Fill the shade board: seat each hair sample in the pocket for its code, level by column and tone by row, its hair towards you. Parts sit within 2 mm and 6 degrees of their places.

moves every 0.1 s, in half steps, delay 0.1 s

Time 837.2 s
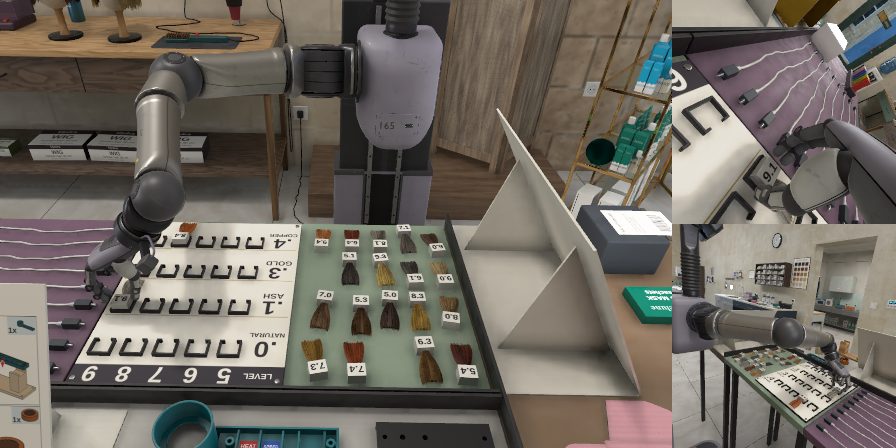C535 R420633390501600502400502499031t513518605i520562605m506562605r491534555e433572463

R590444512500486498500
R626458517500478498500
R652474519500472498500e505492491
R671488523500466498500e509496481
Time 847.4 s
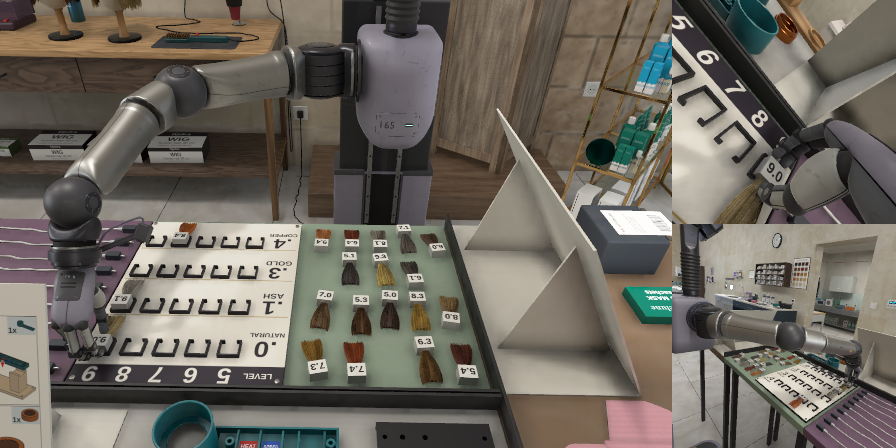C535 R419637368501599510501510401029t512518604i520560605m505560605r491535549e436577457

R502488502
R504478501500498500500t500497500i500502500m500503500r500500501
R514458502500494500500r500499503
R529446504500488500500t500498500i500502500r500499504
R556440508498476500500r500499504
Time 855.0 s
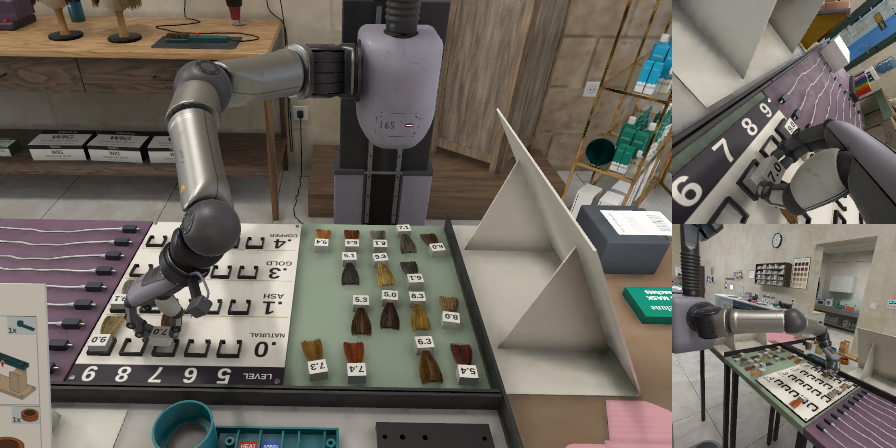C535 R442632368500600501400500502022t513521604i520556605m505555605r491535550e451569440

R502516502502494502500
R502522502
R502522502
R502518502
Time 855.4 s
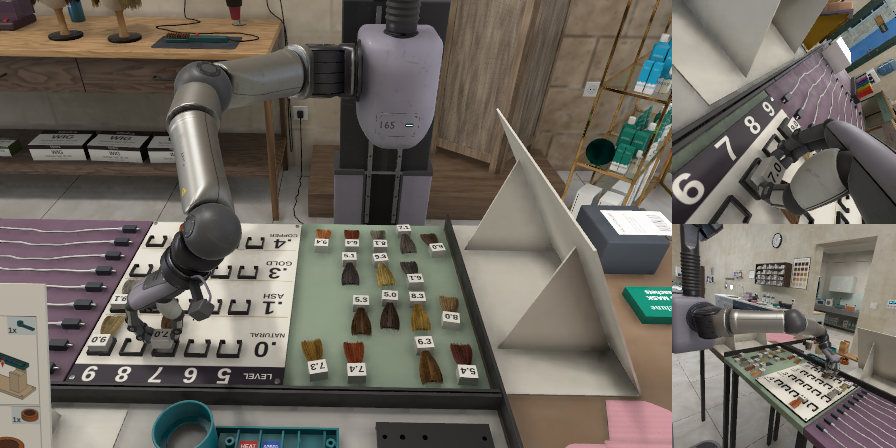C535 R442634368500600502400500500023t512520604i520556605m505556605r491536549e451570439

R502512502t500505499i500498499m500498499
R502508502t500502500i500499500m500499500
Rt500499500i500501500m500501500
R502502502t500498500i500502500m500502500
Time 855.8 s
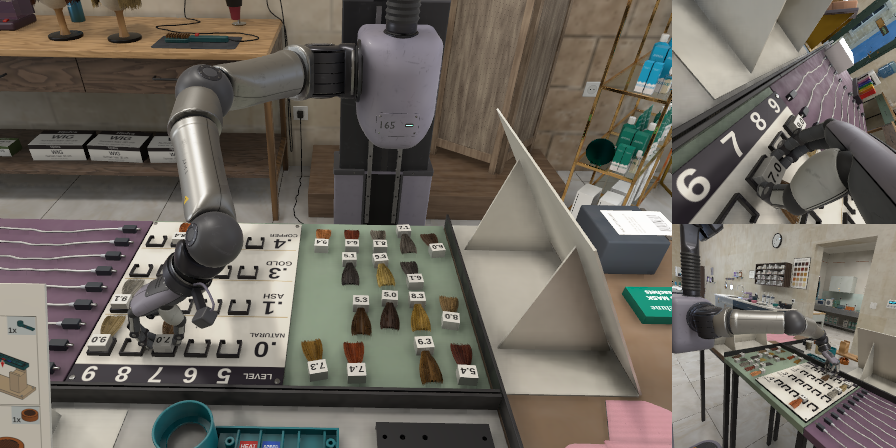C535 R442637368499600502400499500024t512520605i520556605m505556606r491536549e451571439

Rt500497500i500504500m500503500
Rt500496500i500505500m500504500
Rt500497500m500505500r500499502
Rt500499500i500503500r500499504
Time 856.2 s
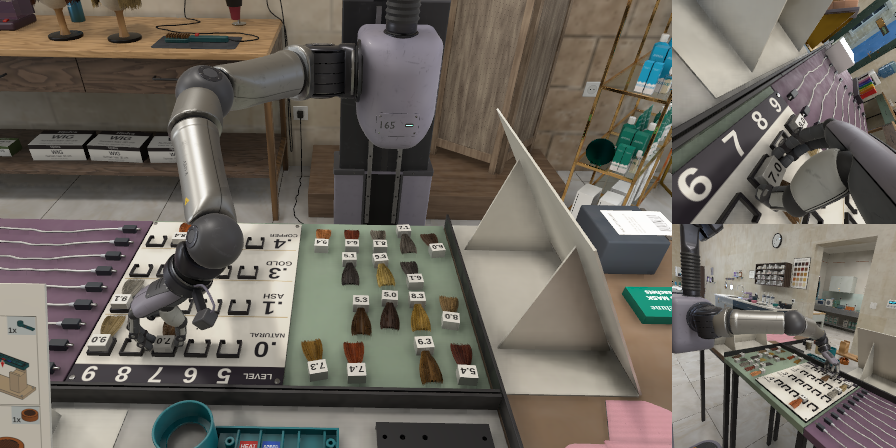C535 R442637368500600502400500500031t512517605i520560605m505560606r491536549e451571439

Rr500499504
R502496502r500499504
R502488502
R504478501e496498503
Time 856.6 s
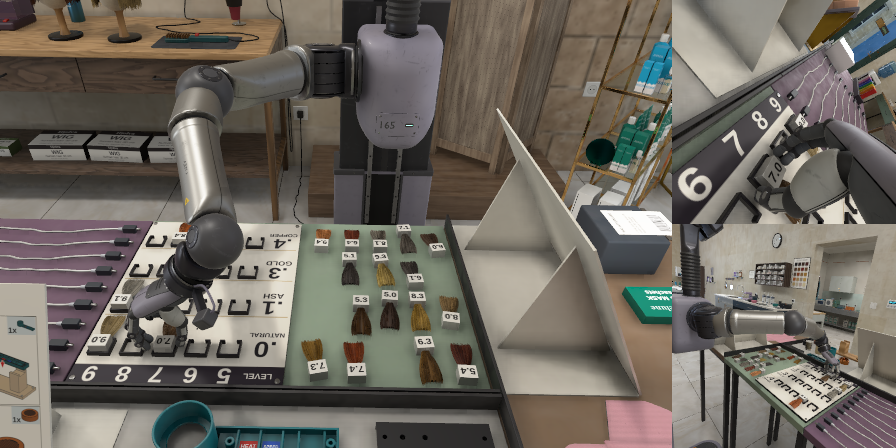C535 R442637368500600502400500500034t512516605i520562605m505563606r492534554e451571439

R514462500e497494505
R532450498498498500500e500486502
R565446491498494500500
R599450486498490500500
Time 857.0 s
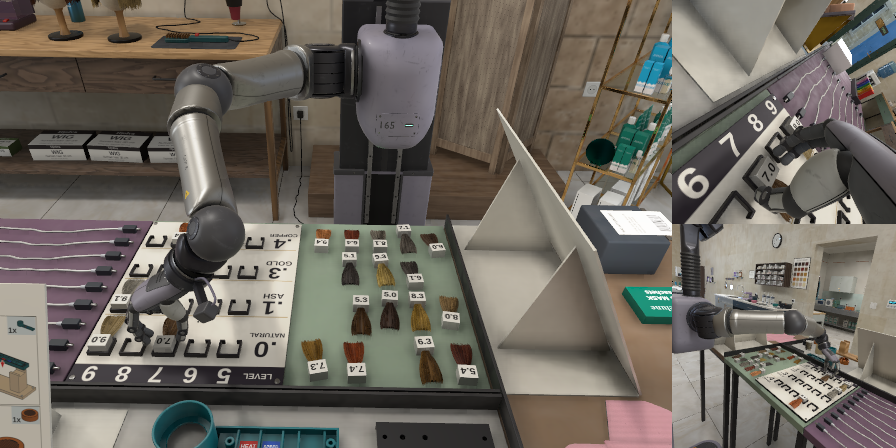C535 R444632368500600502400500499034t512516605i520563605m505563606r492534555e451569439

R639464481500486500500
R666478477500482498500e568490452
R686494472500480498500e586496448
R690506473498480498500e597506444
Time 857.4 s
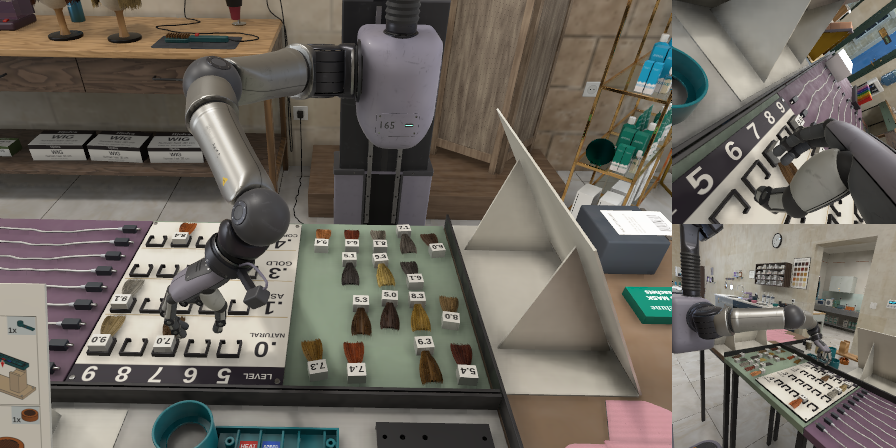C535 R464627365500600501400500492034t512516605i520563605m505563606r491534555e460566433

R678520475498482500500e600512452
R657530480498484500500e597522456
R619534485
R583530490500492498500
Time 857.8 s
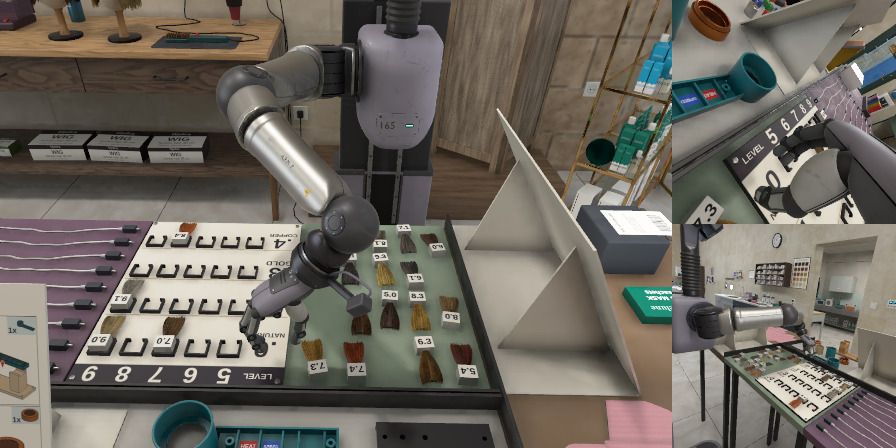C535 R490630361500600500401500483034t512516605i520563605m505563606r492534555e475569426

R548520495
hold
R510504501
hold
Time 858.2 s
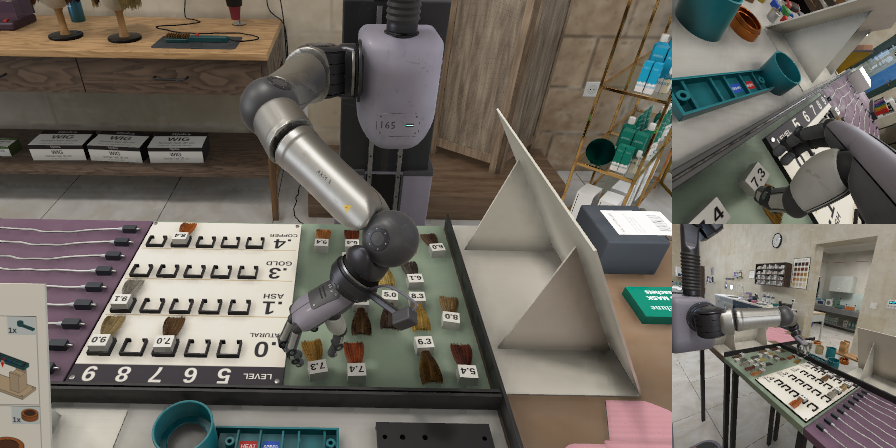C535 R498633359500600500402500480034t512516605i520563605m505563606r492534555e479570425

hold
hold
R502512502
R500526502
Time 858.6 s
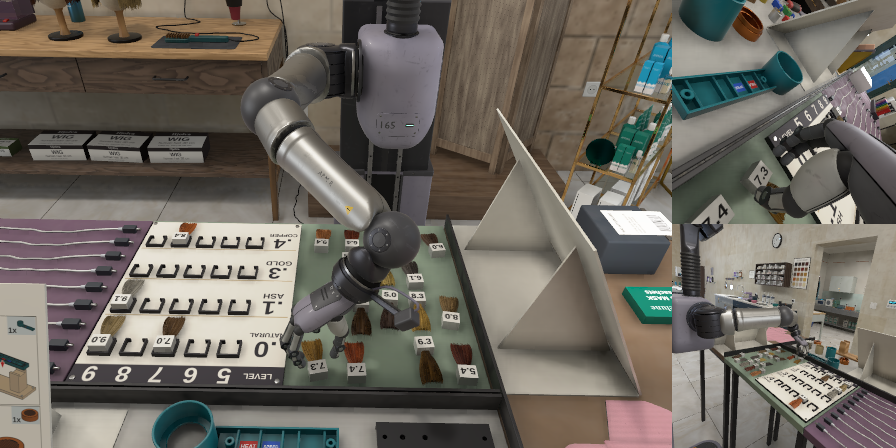C535 R498634359501600500402501480034t512516605i520563605m505563606r492534555e479571425

R500534502
R500532502t501505500i500496500m500495500
R502522502i500495500m500494500
R502512502t500505500m500494500
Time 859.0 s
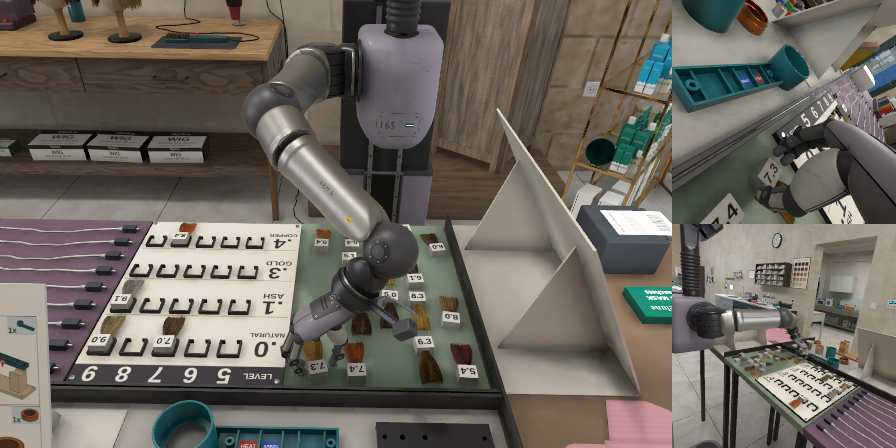C535 R498639359501600500402501480027t513519605i520560605m505559606r492534555e480573424

Rt500504500i500495500m500494500
Rt500499500i500495500m500499500
Rt500499500i500497500
Rt500505499i500500499m500497499
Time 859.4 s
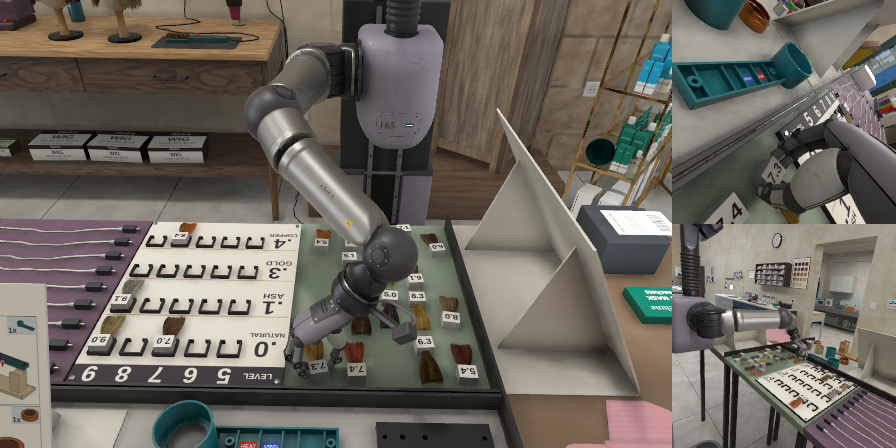C535 R498639359501600500402501480024t512519605i520556606m505556606r492534555e480573424

R502500502t501509498i500500499m500496498r500500498
hold
Ri500498500r500500497
Rt500506499
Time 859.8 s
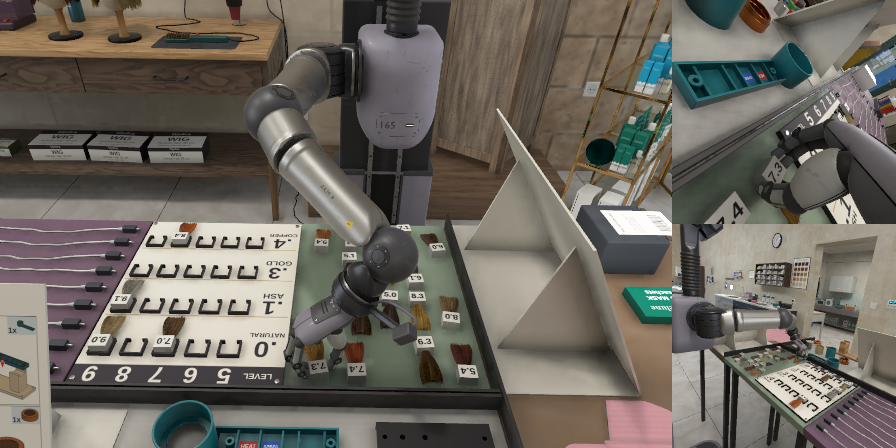C535 R498639359501600500402501480022t513521604i520557605m506556605r492534553e480573424

Rr500500498
R500500502r500501498
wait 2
R500488502
R501476504
R499454504e488482504
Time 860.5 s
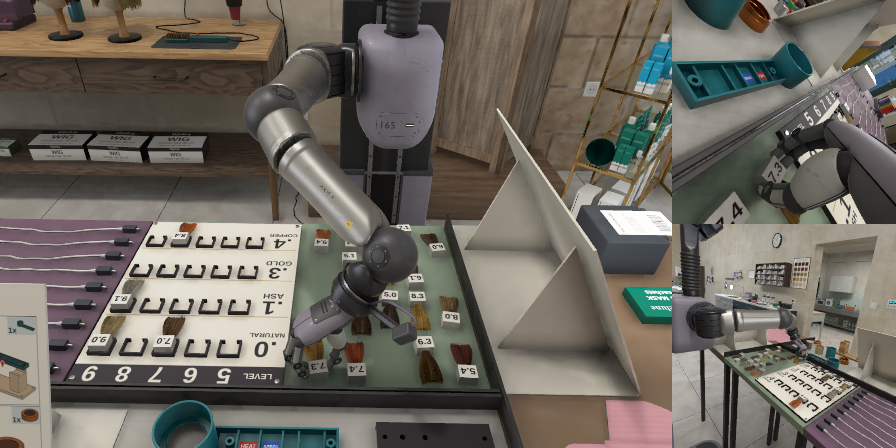C535 R498639359501600500402501480023t513521604i520557605m506556605r491535550e480573424

R493436509
R479430523500502502500
R457434542500504502500
R431452568500508500500
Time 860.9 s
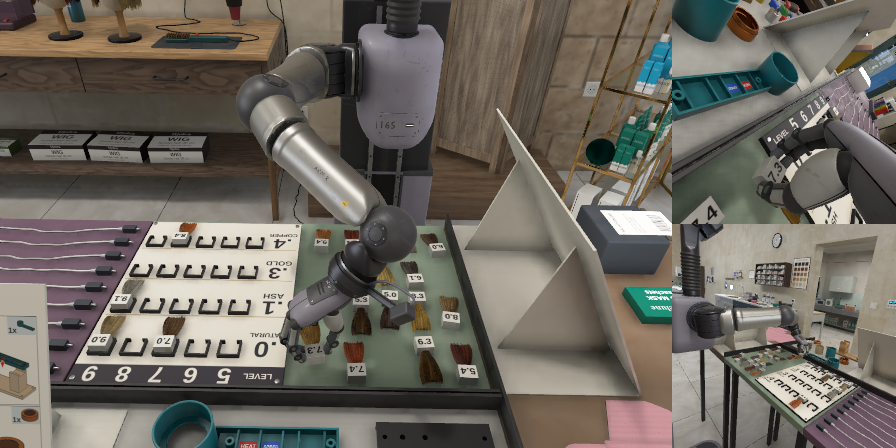C535 R495629362500600500402500481023t513521604i520557605m506556605r491535550e475568426

R406470590500510500500e383472559
R384484609500512500500e364484580
R372492621500514500500
R366496628500514500500
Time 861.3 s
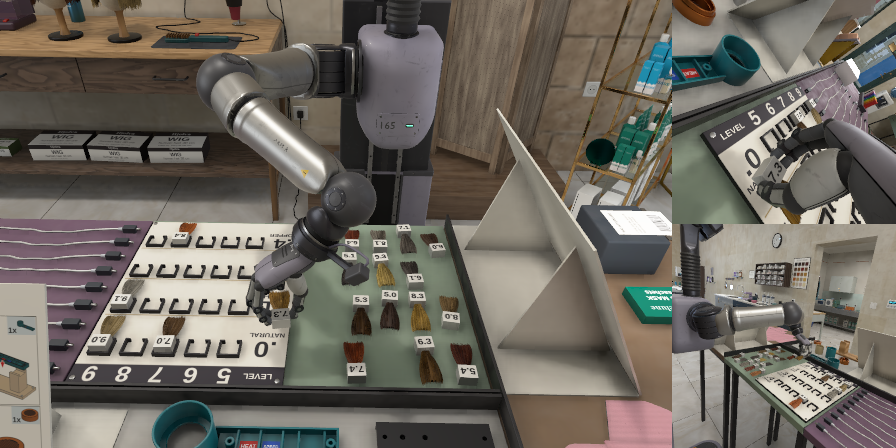C535 R479626376500600500401500486023t513521604i520557605m506556605r491535550e456564437

R365500630500514500500
R365504632502514500500
R369508629502514500500
R379520618502512500500
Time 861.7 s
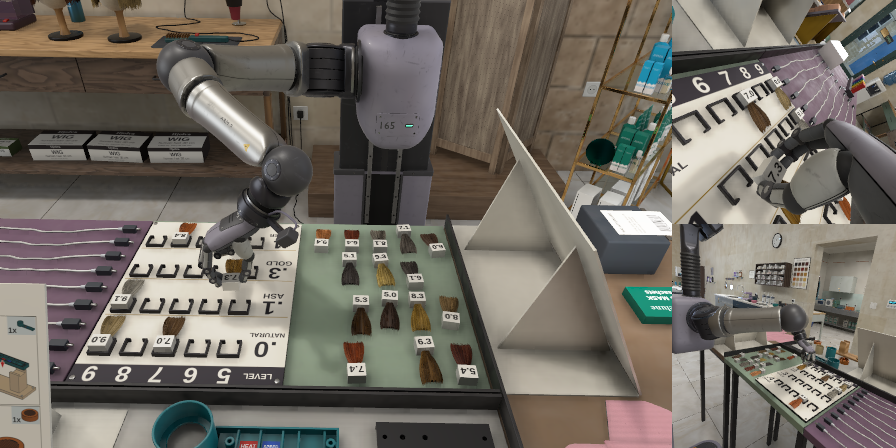C535 R458626395500600500400500494023t513521604i520557605m506556605r491535550e438565456

R397528601502510500500
R424532577500508500500
R447528554500506500500
R470518530
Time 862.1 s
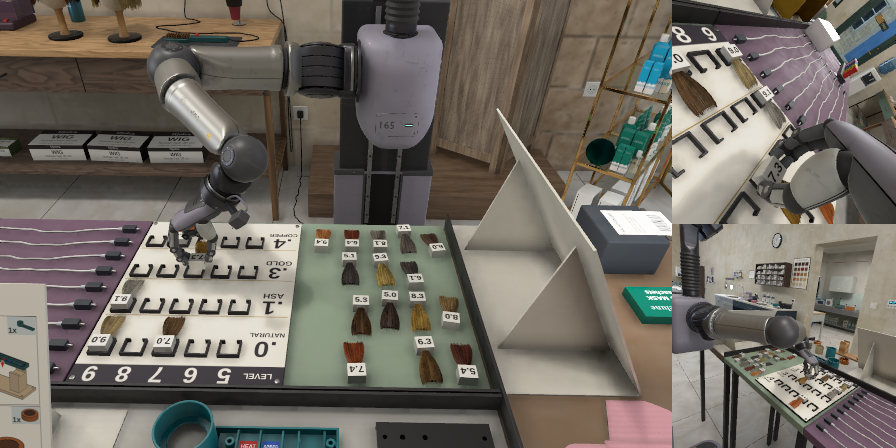C535 R444630409501600500400501498023t513521604i520557605m506556605r491535550e429572473

hold
hold
R500500502
hold
hold
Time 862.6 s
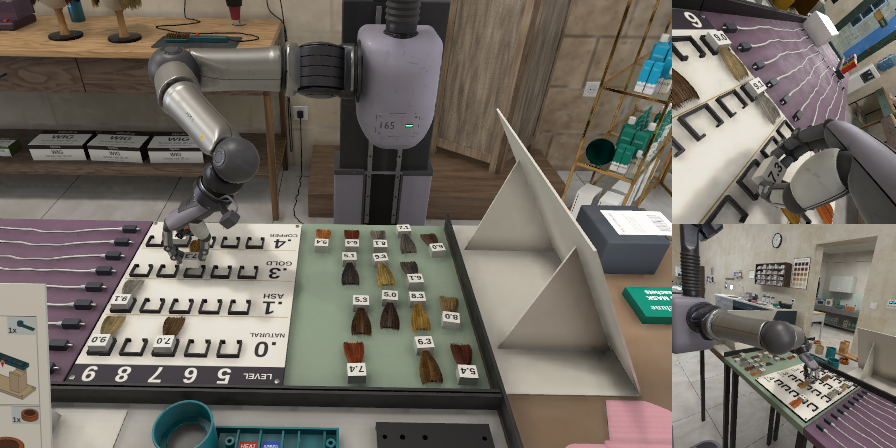C535 R442632411501600500400501499023t513521604i520557605m506556605r491535550e428573475

R502508502498502500500
R502518502
R502524502496502501500
R502522500
R502518500
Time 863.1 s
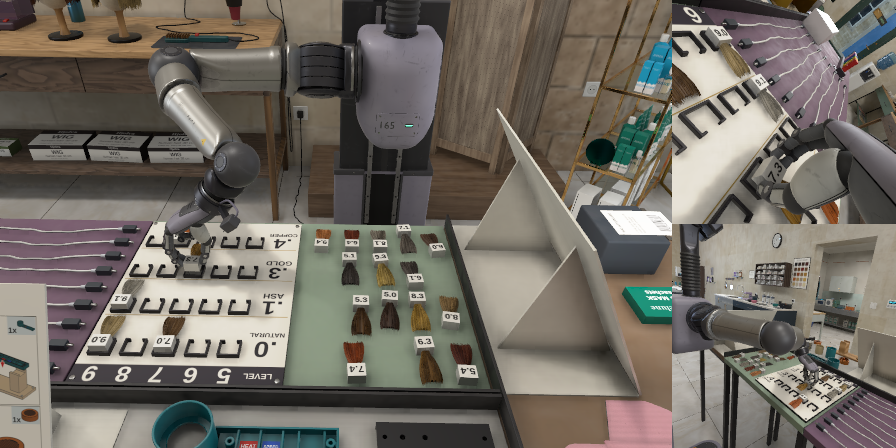C535 R442635411501600498400501500023t513521604i520557605m506556605r491535550e428574475

R502514500t500505499m500498500r500500499
R502510500t500502500i500499500m500499500
Rt500499500i500501500m500501500r500500501
R502502502t500498500i500502500m500502500r500500501
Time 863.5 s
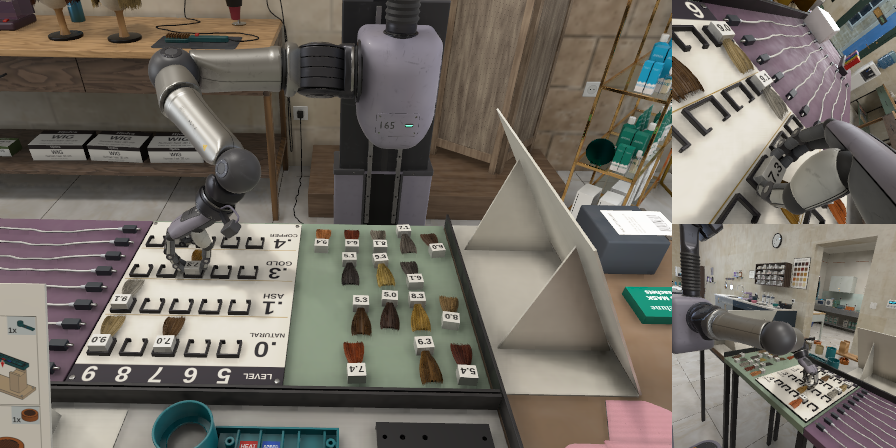C535 R442637411501600498400501500024t513520605i520557605m506557606r491535550e429574475

Rt500497500i500504500m500503500
Rt500496500i500505500m500504500
Rm500504500r500500501
Rt500498500r500499503
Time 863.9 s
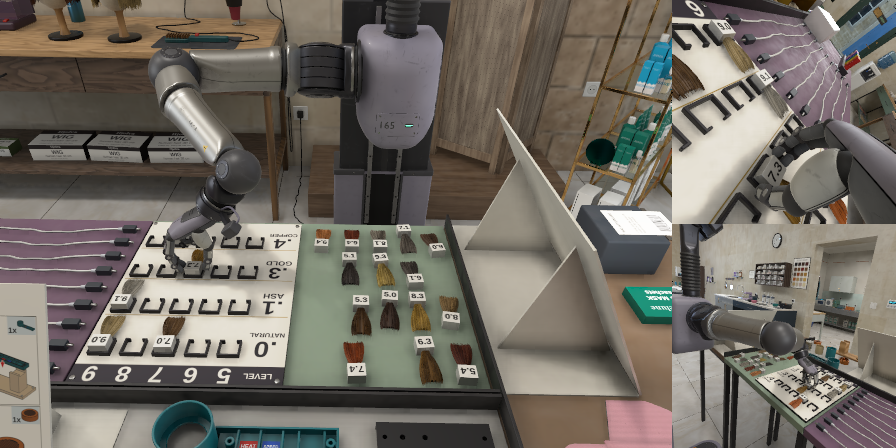C535 R442637411501600498400501500032t513517605i520562605m506561606r491535551e429574475

Rr500499504
hold
R502488500r500500502
R504478499t500502500i500499500m500499500
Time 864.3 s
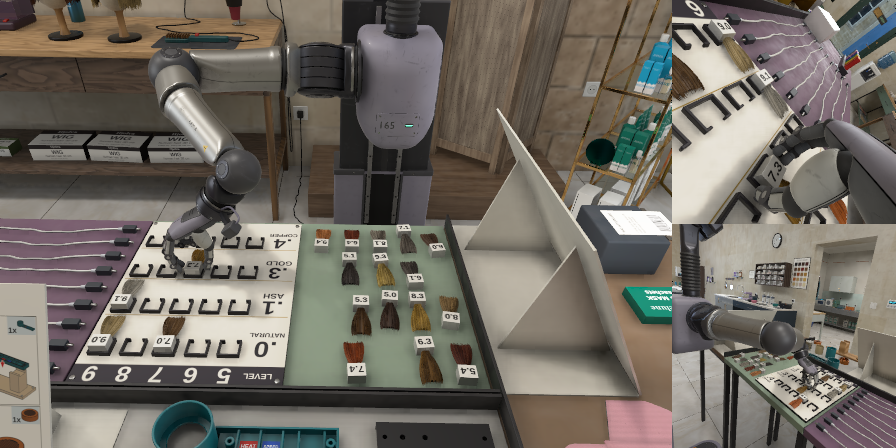C535 R442637411501600498400501500034t513516605i520563605m506562606r492534555e429574475

R514458496500496498500
R529446494500488498500t500501500
R561440485500478498500e506486483
R592444477502466498500e513478462
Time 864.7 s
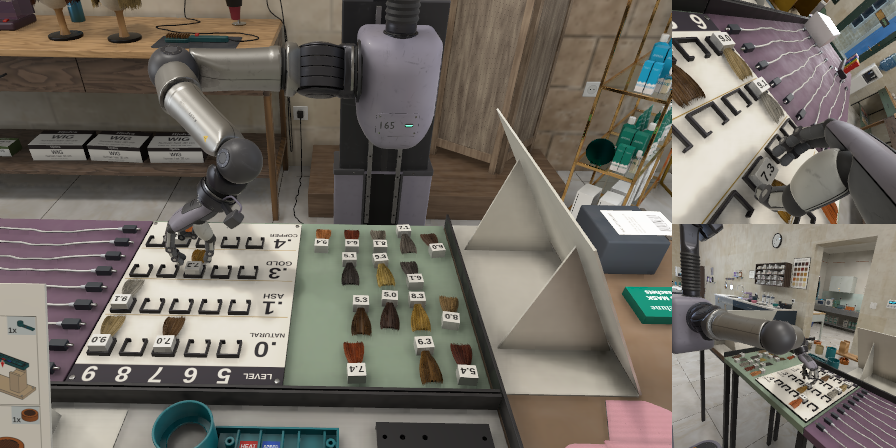C535 R446630410502600498400502496031t513517605i520562605m506561606r492534555e429572475

R629460468502452498500
R654476462502442498500
R674490458502436498500
R682496456503434495500
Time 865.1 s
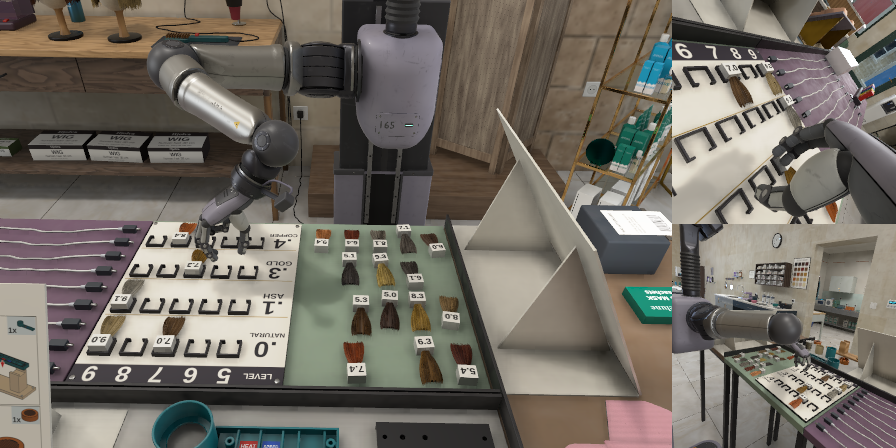C535 R466625405503600499405502469031t513517605i520562605m506561606r492534555e433567463

R686498456503432495500e576464390
R686498456503432495500e586470393
R686500456503430495500e597478398
R688500456503430495500e604482405
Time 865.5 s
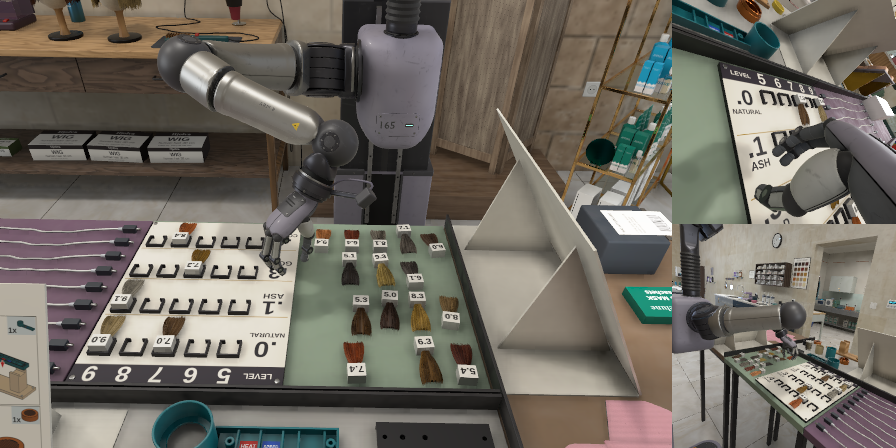C535 R494625398504600502422505438031t513517605i520562605m506561606r492534555e446561446

R688500456504430497500e609486412
R688500456504432497500e614496419
R686504456504432497500
R682510456504432497500
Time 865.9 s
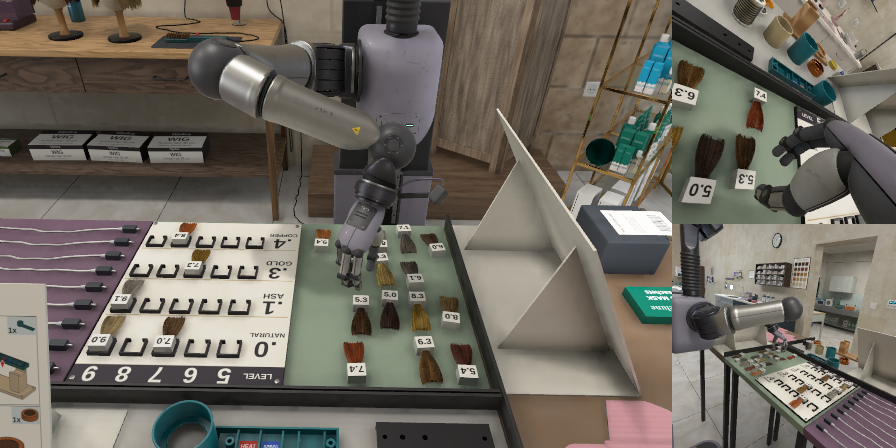C535 R522625391504600507449508414031t513517605i520562605m506561606r492534555e463560433

R668524460502438498500e612520448
R647536465502446498500
R610542475500460498500
R574538482500472498500
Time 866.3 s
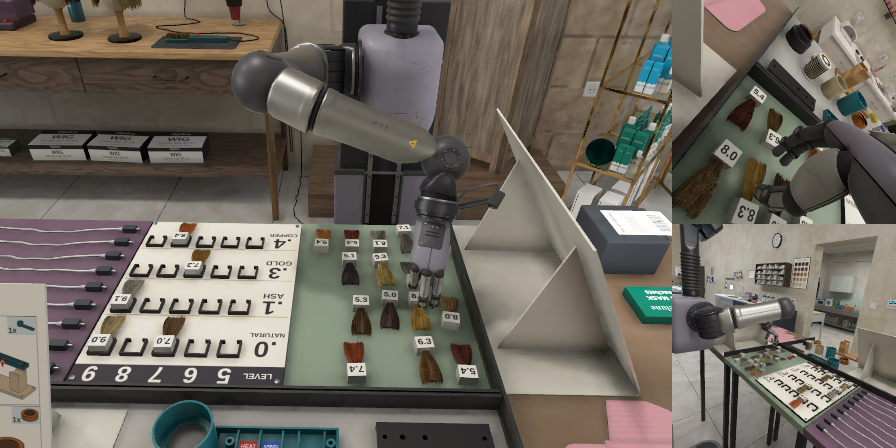C535 R545630385502600509476510403031t513517605i520562605m506561606r492534555e480563426

R541526490
R520514495500492500500
hold
hold
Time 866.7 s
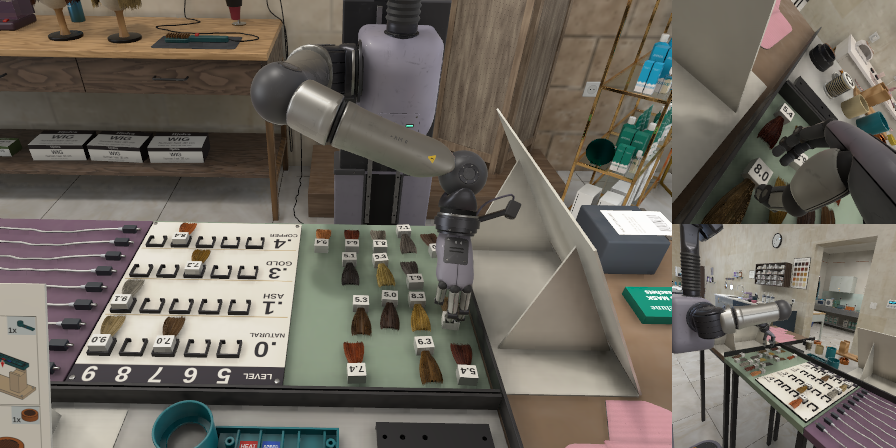C535 R550633384501600510483510402031t513517605i520562605m506561606r492534555e484565425

hold
hold
R500512500
R500526500
R500534500
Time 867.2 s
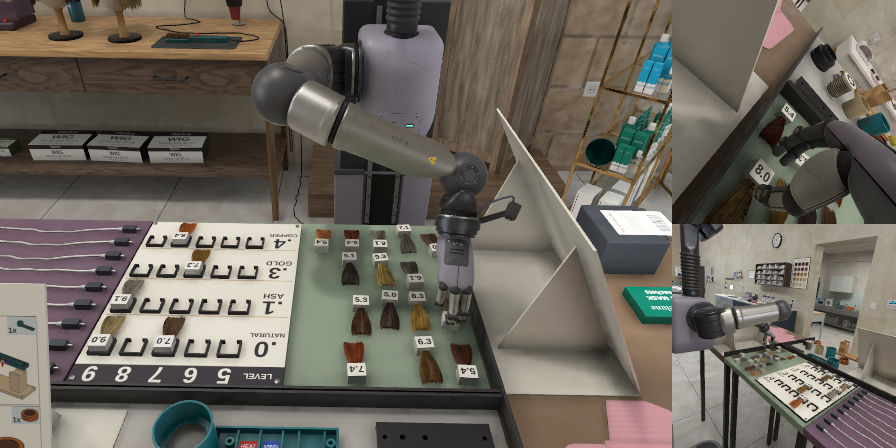C535 R550635384501600510483510402031t513517605i520562605m506561606r492534555e484566424

R500532500t500504500i500496500m500495500
R502522502t500505500i500495500m500494500
R502514502t500505500i500495500m500494500
Rt500505500i500495500m500494500
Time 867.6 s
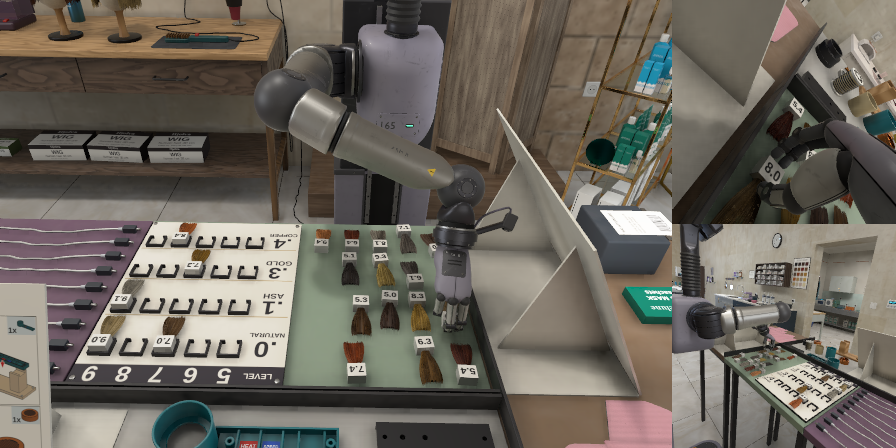C535 R550639384501600510483510402022t513522605i520557605m506556606r492534555e485567424

Rt500504500i500495500m500494500
Rt500505500i500495500m500499500
Rt500502500i499499500m499498499
R500502502t500507498i499498499m499496498r500500499
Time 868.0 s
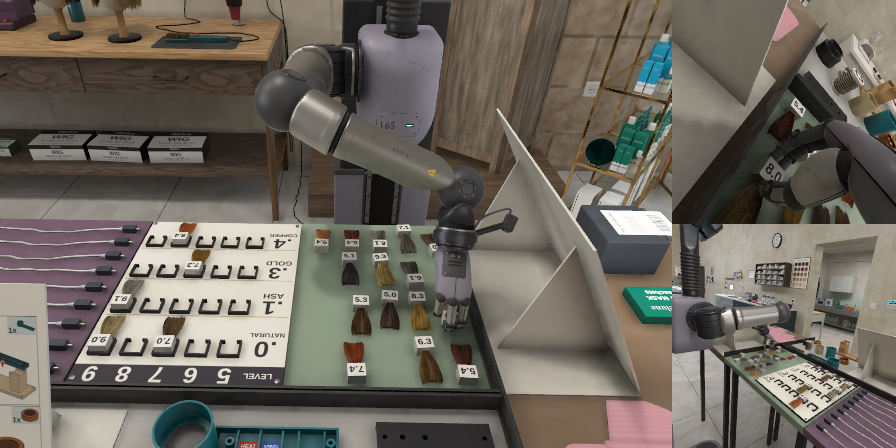C535 R550639384502600510483510402019t513522605i520554606m506554606r492534555e485567424

Rr500500497
R500500502t501508498i500496499m500494498
R500490502e494502501
R500478502r500500498
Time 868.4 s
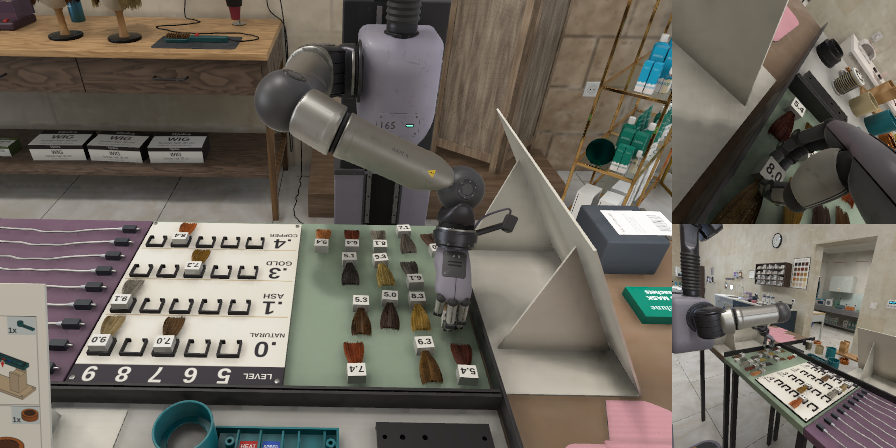C535 R550639384501600510483510402018t513522605i520554605m505553606r492534552e485567424

R498456500
R490438499
R469430498500498500500t500508498r500501498
R443432494e437468523
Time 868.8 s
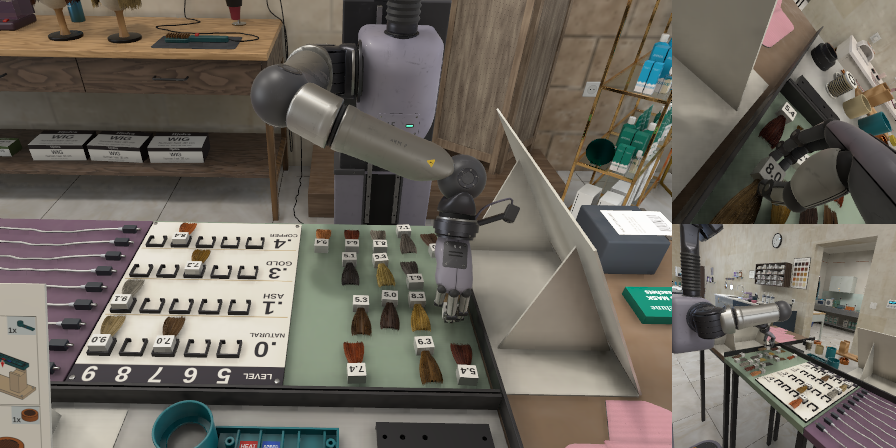C535 R549632383501600510483510402018t513522605i520554605m505553606r492534551e482564425

R404448489500496500500e408478533
R369468484500494500500e381490547
R340482480500494500500e367498561
R323492478500494500500e363508574
